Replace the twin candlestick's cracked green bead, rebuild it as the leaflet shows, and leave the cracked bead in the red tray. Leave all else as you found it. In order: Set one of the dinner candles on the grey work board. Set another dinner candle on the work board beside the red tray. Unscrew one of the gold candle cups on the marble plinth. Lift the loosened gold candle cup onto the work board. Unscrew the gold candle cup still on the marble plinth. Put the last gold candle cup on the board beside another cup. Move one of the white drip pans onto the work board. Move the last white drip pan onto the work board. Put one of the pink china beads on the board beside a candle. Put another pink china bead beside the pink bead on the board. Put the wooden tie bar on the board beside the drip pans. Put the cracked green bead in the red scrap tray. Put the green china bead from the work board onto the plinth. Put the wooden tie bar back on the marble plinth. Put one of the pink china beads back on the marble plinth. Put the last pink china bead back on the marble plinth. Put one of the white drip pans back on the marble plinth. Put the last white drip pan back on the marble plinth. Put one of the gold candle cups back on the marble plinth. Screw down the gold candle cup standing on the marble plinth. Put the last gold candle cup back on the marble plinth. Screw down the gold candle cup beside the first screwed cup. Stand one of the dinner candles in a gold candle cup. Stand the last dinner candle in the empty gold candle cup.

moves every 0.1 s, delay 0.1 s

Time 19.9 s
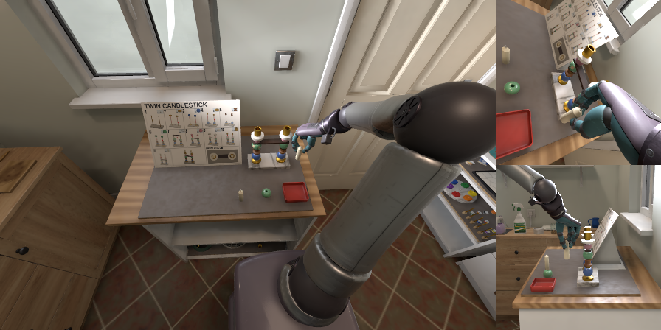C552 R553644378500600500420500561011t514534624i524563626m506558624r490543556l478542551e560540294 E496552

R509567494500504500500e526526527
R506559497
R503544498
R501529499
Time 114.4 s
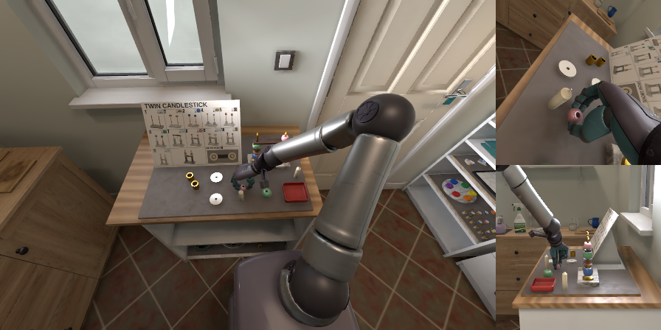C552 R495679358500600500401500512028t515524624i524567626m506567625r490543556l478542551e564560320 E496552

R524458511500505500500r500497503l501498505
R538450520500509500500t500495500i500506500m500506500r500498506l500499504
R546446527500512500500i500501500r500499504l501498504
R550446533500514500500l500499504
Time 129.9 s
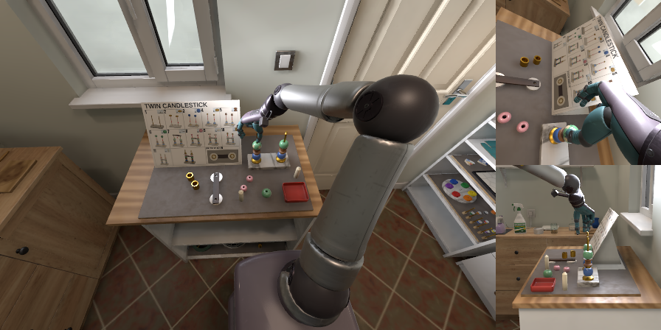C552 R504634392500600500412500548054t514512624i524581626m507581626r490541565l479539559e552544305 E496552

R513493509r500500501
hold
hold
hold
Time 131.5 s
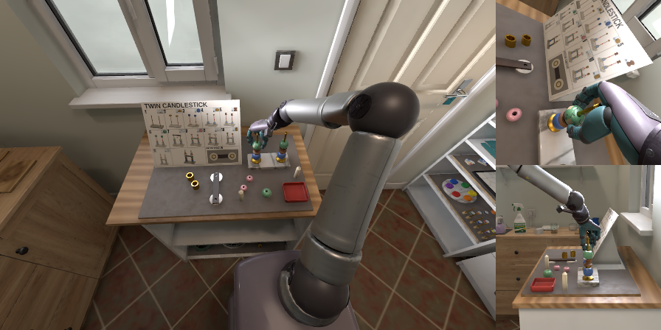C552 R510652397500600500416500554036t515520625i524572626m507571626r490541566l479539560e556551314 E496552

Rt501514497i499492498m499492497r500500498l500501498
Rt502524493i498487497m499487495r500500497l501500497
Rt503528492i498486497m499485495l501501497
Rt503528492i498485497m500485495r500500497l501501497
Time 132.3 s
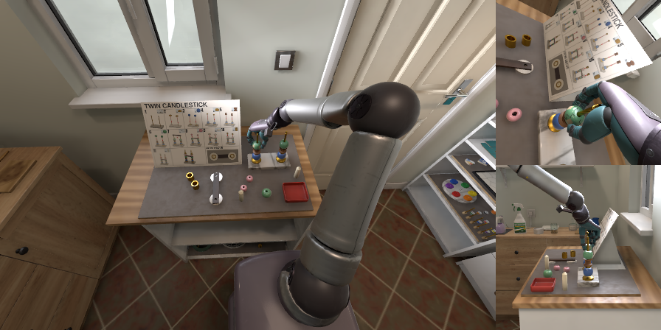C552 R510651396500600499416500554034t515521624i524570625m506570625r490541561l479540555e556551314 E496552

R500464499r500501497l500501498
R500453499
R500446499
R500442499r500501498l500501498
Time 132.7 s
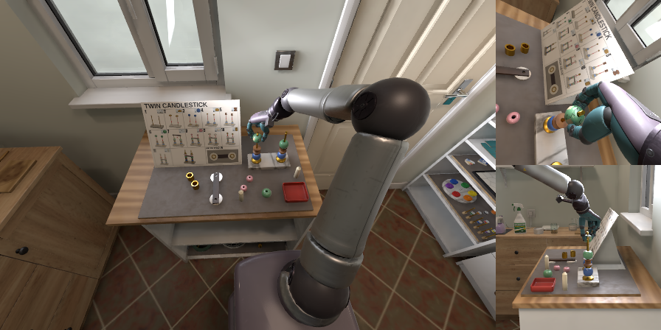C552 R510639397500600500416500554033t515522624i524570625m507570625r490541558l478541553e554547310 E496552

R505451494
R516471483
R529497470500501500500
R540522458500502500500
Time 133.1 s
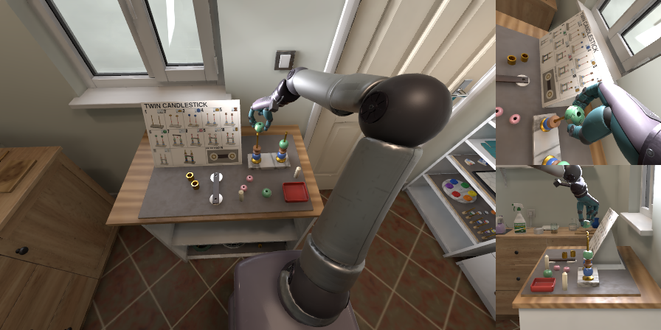C552 R513624394500600500416500554033t515522624i524570625m507570625r490542556l478542551e552541302 E496552

R546539452500503500500
R547549450500503500500
R547552451500503500500
R546554451500503500500
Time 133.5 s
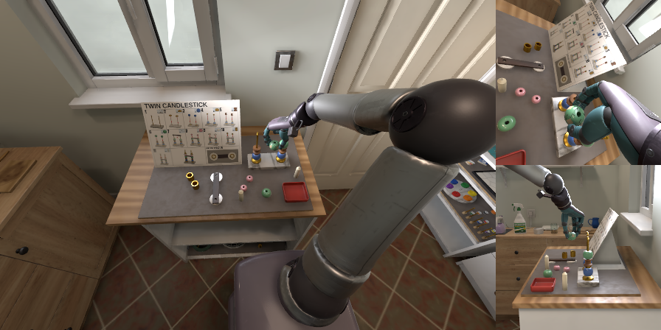C552 R528638378500600500418500557033t515522624i524570625m507570625r490542556l478542551e557538292 E496552

R545555452500503500500
R544556452500503500500
R541554456500503499500
R534550463e536518501
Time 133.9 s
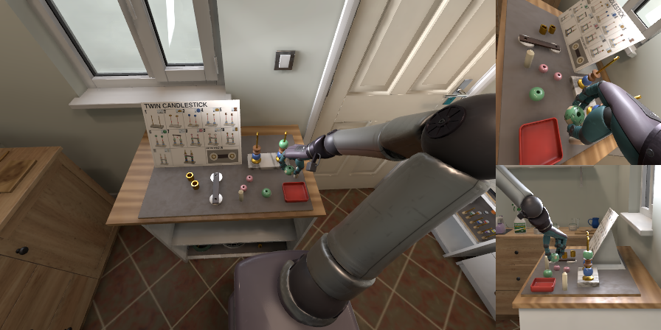C552 R543657362500600501420499560033t515522624i524570625m507570625r490542556l478542551e567540289 E496552

R525540472
R513524484499501500500
R505510492
R501501497500500500500
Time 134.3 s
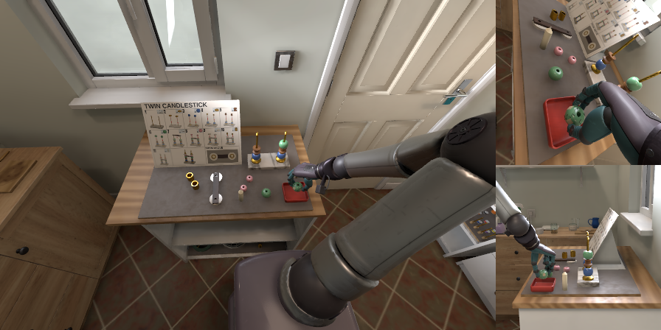C552 R551670353500600500421500561033t515522624i524570625m507570625r490542556l478542551e578546289 E496552

R500499499
hold
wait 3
R499499499
hold
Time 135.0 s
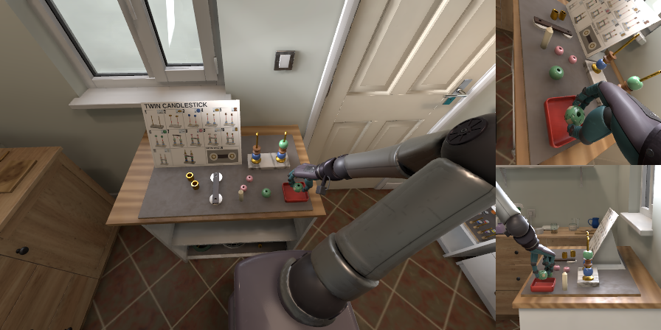C552 R551670353500600500421500561033t515522624i524570625m507570625r490542556l478542551e579546289 E496552

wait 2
R499504500500501500500
R498510500500502500500
R498516501
R498518500
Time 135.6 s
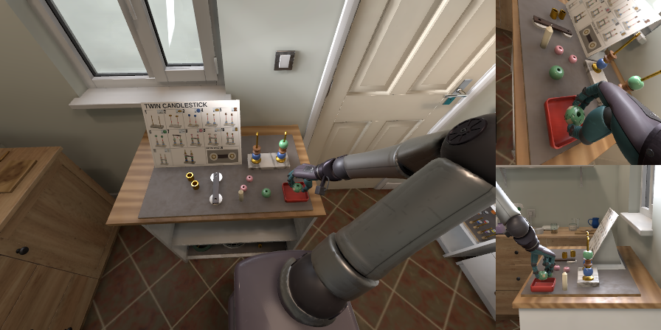C552 R551671353500600500421500562033t515522624i524570625m507570625r490542556l478542551e580547290 E496552

R499517500
R499514499
R500509499
R500505499
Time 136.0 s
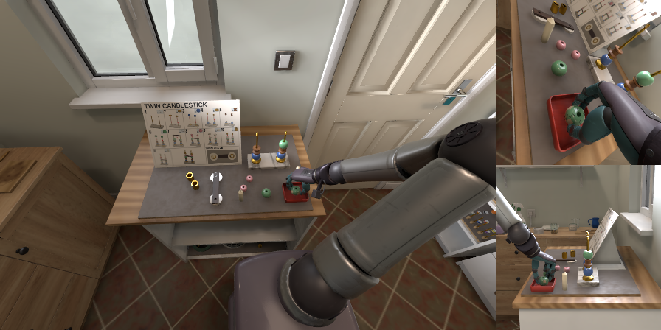C552 R551678354500600500422500562033t515522624i524570625m507570625r490542556l478542551e585552292 E496552

R500502499
hold
hold
hold
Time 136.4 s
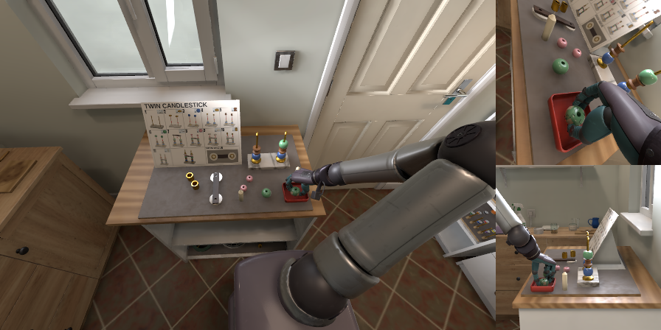C552 R551679354500600500422500562033t515522624i524570625m507570625r490542556l478542551e586553293 E496552

hold
R500497499t501515497i499493499m500492498
R500493499t501500500i500499500m500499500
R500484499t500498500i500502500m500502500
R498476499t500496500i500504500m500504500
R491469499500497500500t500495500i500507500m500508500r500499502l500499501
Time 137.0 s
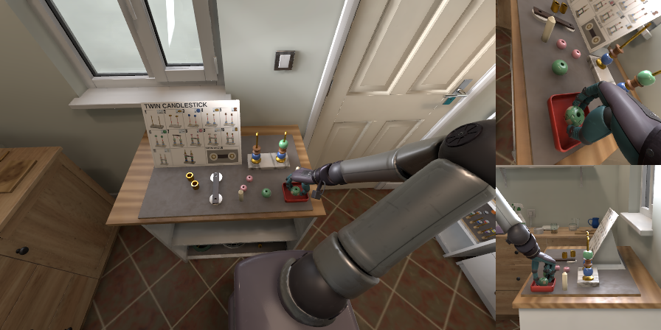C552 R551677354500600500422500562037t515519624i524571626m507571626r490542556l478542551e584552292 E496552

R481467498500493500500r500498506l501497503
R464475497500489500500t500495500i500507500m500507499r500499505l501498505
R449487496500486500500
R440501495500483500500r500500502l500500502e483500520
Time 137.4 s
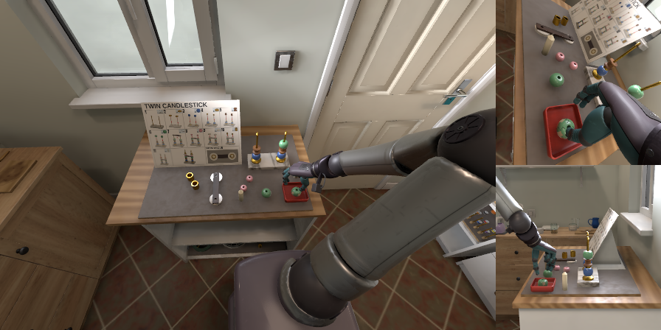C552 R545667354500600500418500557050t515514624i524579626m507579626r490540561l479539554e576544289 E496552

R440509495500483500500r500500502l500500502e488507528
R449515496500485500500
R463516497500488500500r500500502l500500502
R479512498r500500502l500500502
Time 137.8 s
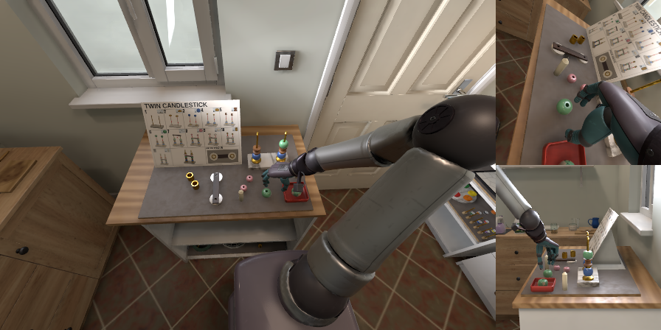C552 R525669352501600500408500540054t515512624i524581626m507582625r490541563l479539557e571545297 E496552

R491506498
Rr500500502l500500502
hold
hold
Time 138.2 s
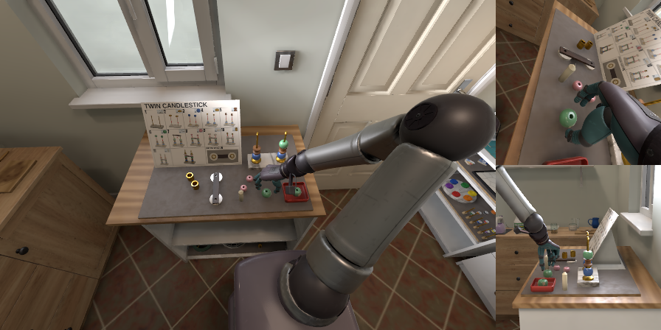C552 R520672352500600500406500535055t515512624i524581626m507582625r490541565l478539559e571548301 E496552

R500505500
R499511500
R499518500
R499520500
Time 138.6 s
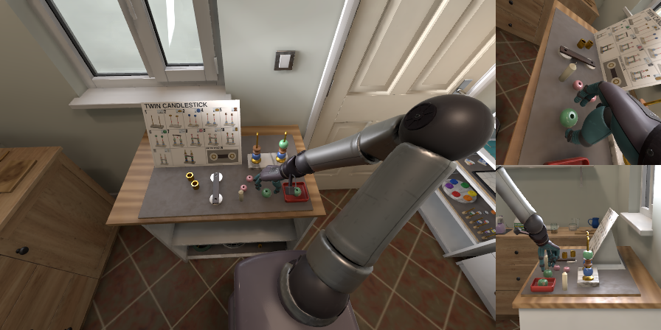C552 R520674352500600500406500535055t515512624i524581626m507582625r490541566l478539560e572549303 E496552

R500516500
R500510499t500506500i500494500m500494500
R500505499t500512500i500488500m500488500
Rt500512500i500487500m500488500
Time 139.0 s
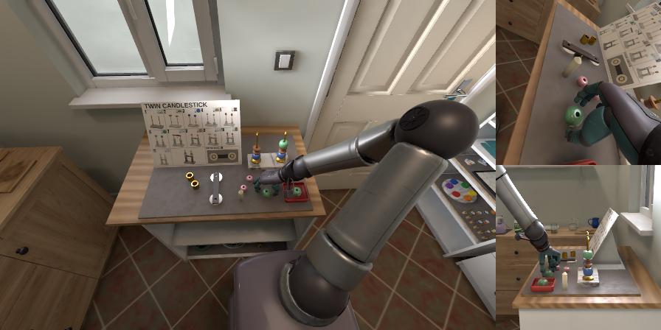C552 R520679352500600500406500535052t515513624i524580626m507580625r490541566l478539560e575554307 E496552

R500501499t500510500i500493499m500493500
Rt500503499i499496499m500499499
Rt501514497i498492498m499494498r500500498l501500498
Rt502525493i498487497m499489496r500500497
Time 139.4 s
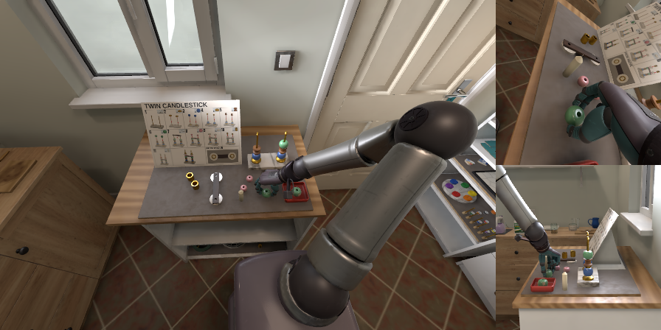C552 R519680352500600500406500535037t515520625i524572626m507572625r490541566l478539560e576555307 E496552

Rt503528492i498485496m499487496l501500497
Rt503528492i498483496m500486496r500500497l501500497
R500498499r499500497
R500494499l500500498
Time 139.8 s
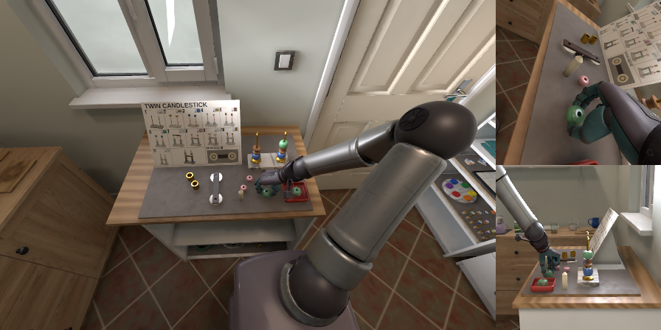C552 R520680352500600500406500535034t515522624i524571625m506571625r491540563l479539557e576555307 E496552

R500486499t503529491r500500497l500500498
R500476499
R499465503r500501497l500501498
R497455511500501500500
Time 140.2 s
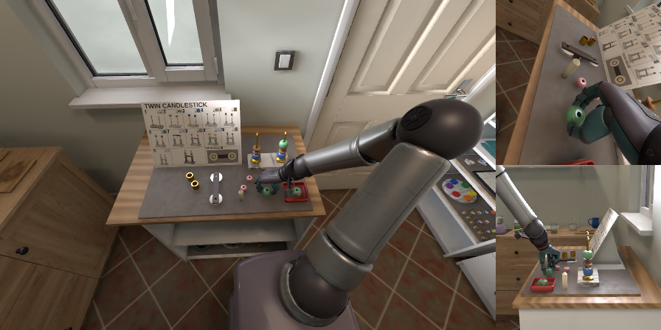C552 R519676352500600500406500535034t515521624i524570626m506570625r490540559l479539554e574552304 E496552

R495447522500503500500
R493441531500505500500r500501498l500501498
R492438539500506500500
R490437543500507500500
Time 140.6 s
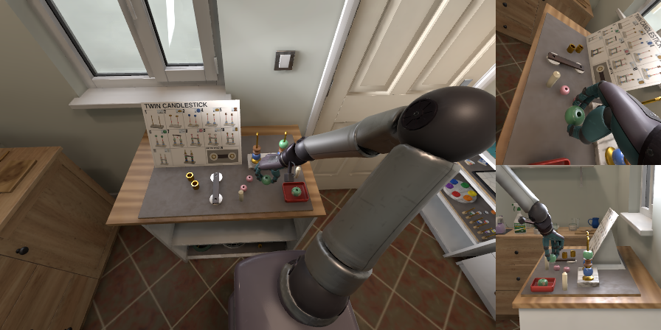C552 R518659359500600500407500538034t515521624i524570626m506571625r490541557l478540552e564542296 E496552

R490439546500507501500r499501499l500501499
R489442548500508501500
R489446552500508500500
R488451556500508500500
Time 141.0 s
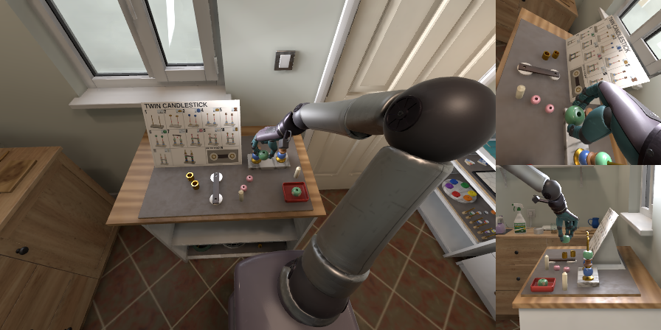C552 R515638375500600500411500545034t515521624i524570626m506571625r490542556l478542551e555538293 E496552

R488465553500507500500
R491486544501505500500
R494501529501503500500
R497505514
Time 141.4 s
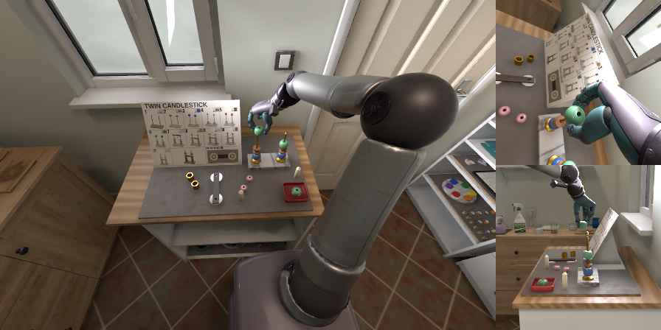C552 R511626393500600499415500552034t515521624i524570626m506571625r489542556l478542551e551541301 E496552

hold
hold
hold
hold
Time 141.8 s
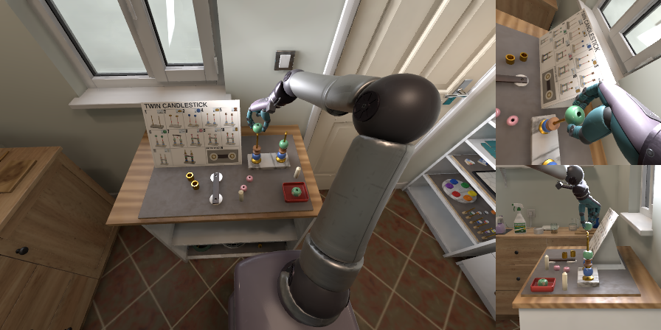C552 R510627396500600500415500553034t515521624i524570626m506571625r489542556l478542551e551543304 E496552

hold
R501499499
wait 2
R501500499
R501503499
R501506499
R501508499
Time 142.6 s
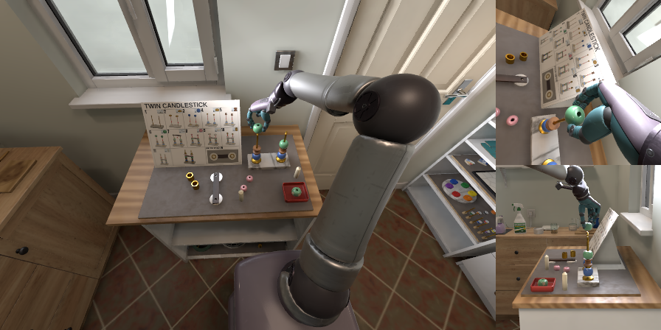C552 R510628397500600500415500553034t515521624i524570626m506571625r489542556l478542551e551543304 E496552

R501509499
R500510499
R500512499t502528491i499484496m499486495r500501500
R500514499
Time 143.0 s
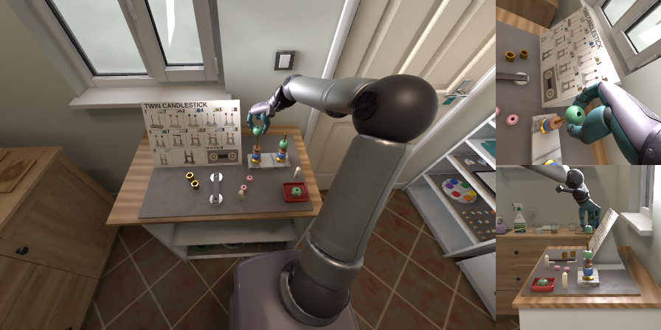C552 R510631397500600500415500553034t515521624i524570626m506571625r489543556l478542551e552544306 E496552

R501521499
R501528499
R501535499
R501538499
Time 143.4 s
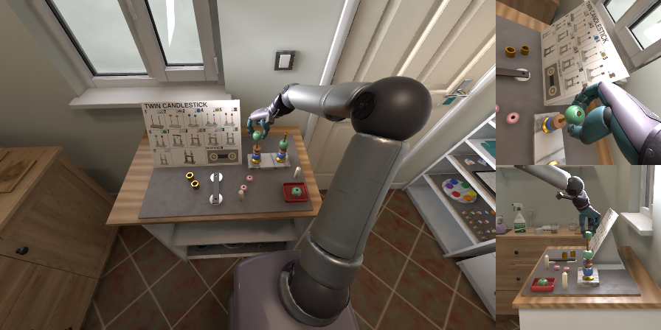C552 R510639397500600500415500553034t514522624i525570626m506570625r490543556l478542551e553546308 E496552

R501533499
R500524499
R500515499e499505507
R500508499
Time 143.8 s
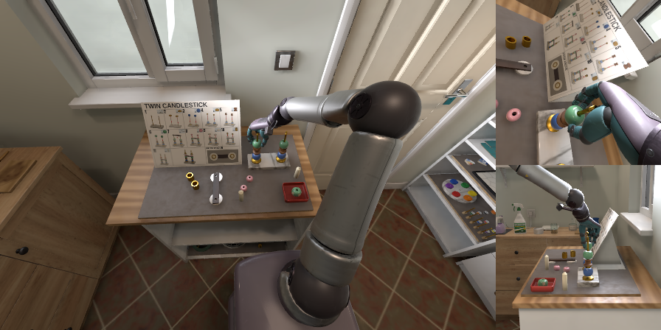C552 R510650397500600500415500553034t514522624i525570626m506570625r490543556l478542551e555550313 E496552

R501504499
hold
hold
R500496499t503521495i497488497m500490497
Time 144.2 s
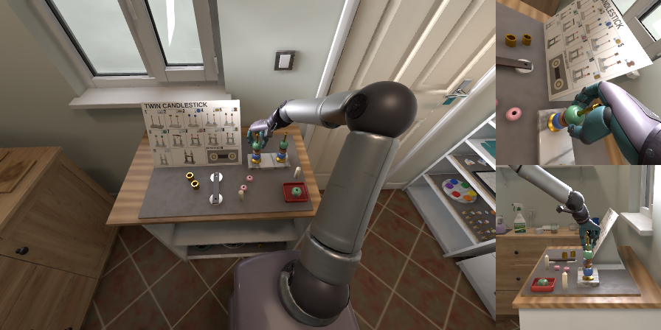C552 R510652397500600500415500553034t514522624i525570626m506570625r490543556l478542551e555551314 E496552

R500490499t501507499i499496499m500496499
R500477499t500499500i500501500m500501500
R500463499t500497500i501503500m500503500
R501450499t500496500i500505500m500505500
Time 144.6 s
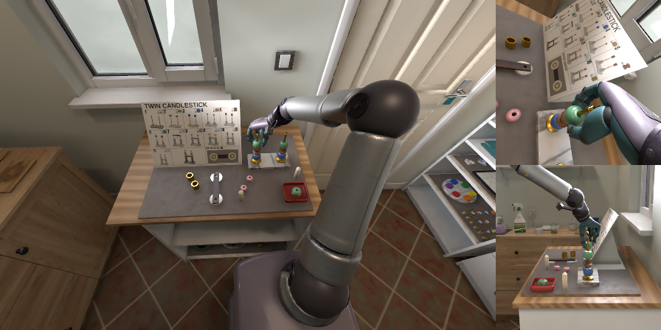C552 R510648397500600500415500553037t514520624i525572626m505572625r490543556l478542551e554549313 E496552

R498445497t500491500i499511500m500510500r500498504l501498504
R488459488500497500500t500493500i499509500r500499503l500499503
R474482477500494500500i499505499m501505500r500498507l501498506
R461511466500488500500t501499500i499500499r500499504l500499503
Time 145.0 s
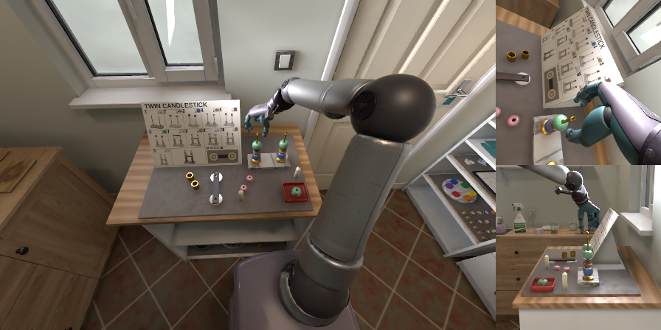C552 R508632395500600500415500552054t514512624i524582626m506581625r490542559l478540554e551544306 E496552

R453531460500482500500r500500504
R450544457499478500500r500500502l500500502
R450548456500477500500t500506500i500495500m500495500r500499503l501500503
R451550457500477500500t500505500
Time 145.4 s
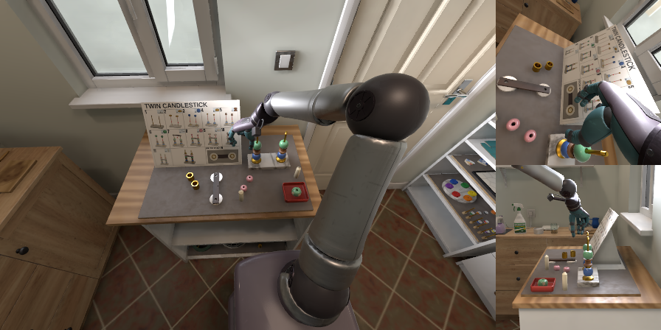C552 R492642382500600500406500533054t515512624i524581625m506581625r490541564l478539557e549544306 E496552

R451552457500477501500t500505500i500495500m500495500
R452553458500477501500t500504500i500496500m500496500
R454554460500478500500t500506499m500497499
R461549466500482500500t500502500m500498500
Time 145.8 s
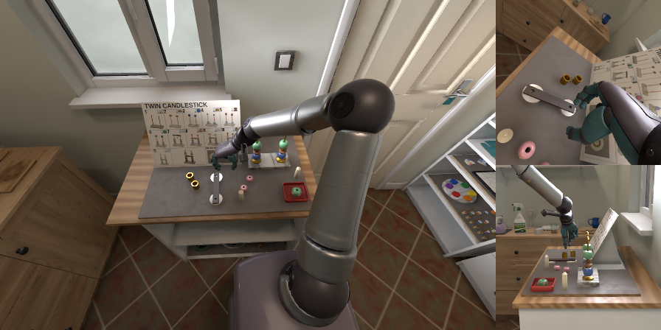C552 R475661368500600500400500506041t515518624i524575625m506575625r490540566l479539559e548551317 E496552

R470543473500487500500t500508499i500496500m500495499r500500499
R482528483500492501500t500500501i500500501m500500501r500500501
Rt500498500i500501500m500501500
Rr500500501
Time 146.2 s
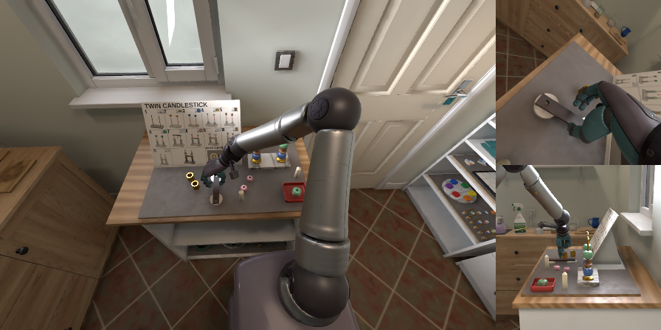C552 R465674359500600500400500491035t515523624i524573626m506572625r490540566l479539559e543560327 E496552

Rm500501500
R501499499
hold
R501503499500501500500
R502510500500502500500
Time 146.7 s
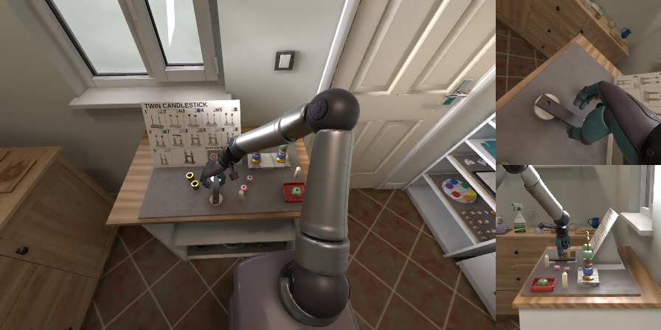C552 R465675359500600500400500490039t515520624i524574625m506574625r490540566l479539559e543561328 E496552

R502514500
R502513500
R501509499t500512500i500489500m500488500
hold
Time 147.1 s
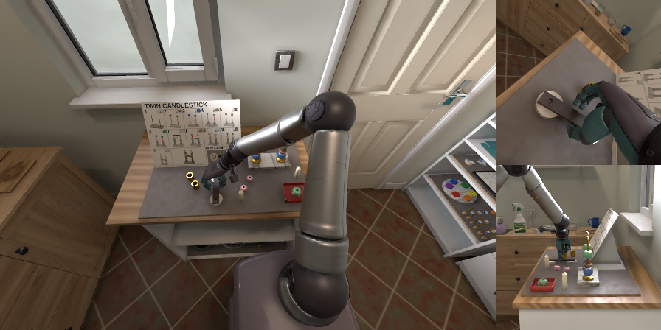C552 R465679359500600500400500492039t515520624i524574625m506573625r490540566l479539559e543564330 E496552

R501502499t500511500i500489500m500489500
Rt500499500i500499500m500499499
Rt501508498i499497499m500496498r500500499l500500499
Rt502518494i499494497m499493496r500500497l500500497
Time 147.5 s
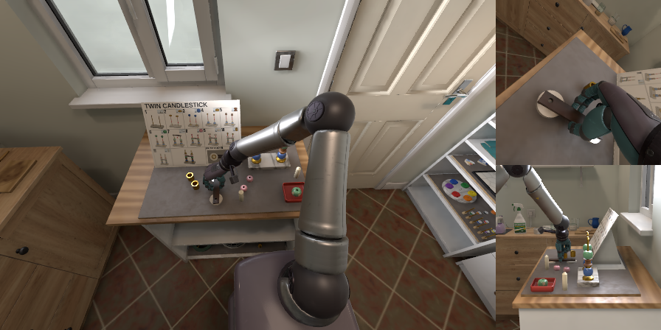C552 R465680359500600500400500492024t515526625i524565626m507565626r490540566l479539559e543565330 E496552

Rt502524492i499490497m499489496l501500497
Rt502522493r500500497
Ri498489497m500488496r500500497l501501498
R501496499l501500498
R501492499t502522493r500500497l500500498
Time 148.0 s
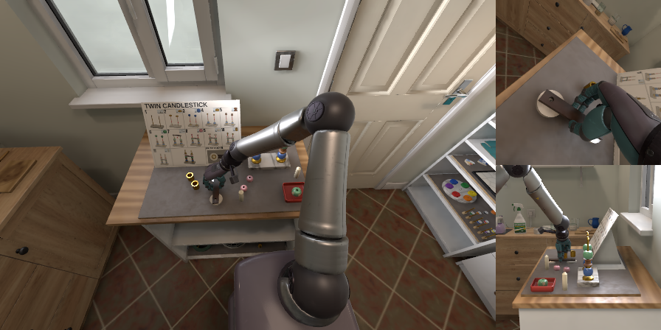C552 R465680359500600500400500492021t515529624i524564625m506564625r490540562l479540556e543565331 E496552

R501484499r500500497l500500498
R502476499e498483486
R510463498m499489495r500501497l500501498
R520452499500501500500
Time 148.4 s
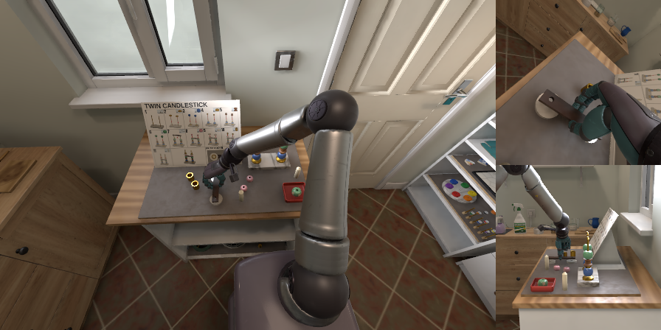C552 R465676359500600500400500492021t515528624i523564625m507564626r490540559l479540553e543562328 E496552

R536444502500503500500
R549442506500508500500r500501499l500501499
R559444514500522500500
R562448520500537500500
